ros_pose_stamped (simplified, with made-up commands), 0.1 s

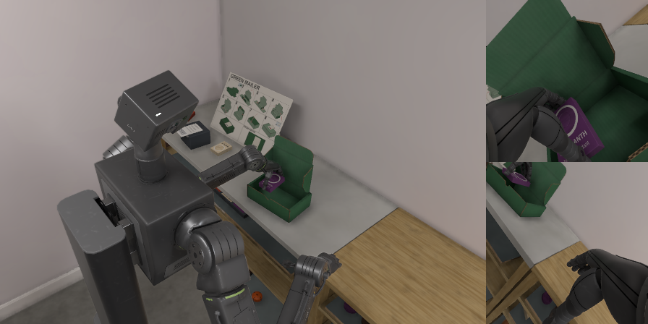R 419 -251 99, 17 5 -98, 95 25 17, 81, tips 13 -10 103, 18 89 104, 3 90 106, -10 90 102, -24 88 86. L 614 170 94, 11 0 -99, -99 -10 -11, 81, tips 13 12 103, 18 -88 105, 4 -86 106, -11 -86 103, -23 -82 89. Base. Camera -227 -666 1053, 51 62 -59, 77 -63 0
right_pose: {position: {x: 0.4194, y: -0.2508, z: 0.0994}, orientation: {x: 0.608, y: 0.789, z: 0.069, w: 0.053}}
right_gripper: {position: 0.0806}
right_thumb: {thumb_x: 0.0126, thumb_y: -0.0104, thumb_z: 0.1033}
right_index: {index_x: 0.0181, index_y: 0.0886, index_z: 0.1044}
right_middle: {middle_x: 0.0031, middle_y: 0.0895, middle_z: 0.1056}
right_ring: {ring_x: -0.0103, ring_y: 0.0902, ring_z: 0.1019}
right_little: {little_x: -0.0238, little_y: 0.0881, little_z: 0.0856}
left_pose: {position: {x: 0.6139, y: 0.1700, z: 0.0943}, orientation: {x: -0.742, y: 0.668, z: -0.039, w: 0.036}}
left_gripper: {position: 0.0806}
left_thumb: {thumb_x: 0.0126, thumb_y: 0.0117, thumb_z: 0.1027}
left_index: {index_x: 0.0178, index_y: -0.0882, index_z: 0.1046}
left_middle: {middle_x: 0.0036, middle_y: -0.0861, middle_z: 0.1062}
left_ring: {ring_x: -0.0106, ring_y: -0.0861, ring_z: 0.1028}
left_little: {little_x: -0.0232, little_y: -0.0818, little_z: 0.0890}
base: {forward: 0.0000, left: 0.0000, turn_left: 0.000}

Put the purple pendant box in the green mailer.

right_pose: {position: {x: 0.4190, y: -0.2506, z: 0.0995}, orientation: {x: 0.608, y: 0.789, z: 0.070, w: 0.053}}
right_thumb: {thumb_x: 0.0127, thumb_y: -0.0103, thumb_z: 0.1033}
right_index: {index_x: 0.0188, index_y: 0.0892, index_z: 0.1045}
right_ring: {ring_x: -0.0103, ring_y: 0.0901, ring_z: 0.1019}
right_little: {little_x: -0.0238, little_y: 0.0883, little_z: 0.0857}
left_pose: {position: {x: 0.6202, y: 0.1718, z: 0.0777}, orientation: {x: -0.749, y: 0.663, z: -0.013, w: 0.012}}
left_gripper: {position: 0.0712}
left_thumb: {thumb_x: 0.0115, thumb_y: -0.0028, thumb_z: 0.1061}
left_index: {index_x: 0.0176, index_y: -0.0816, index_z: 0.1064}
left_middle: {middle_x: 0.0037, middle_y: -0.0817, middle_z: 0.1067}
left_ring: {ring_x: -0.0101, ring_y: -0.0843, ring_z: 0.1028}
left_little: {little_x: -0.0233, little_y: -0.0823, little_z: 0.0882}
base: {forward: 0.0000, left: -0.0001, turn_left: 0.000}
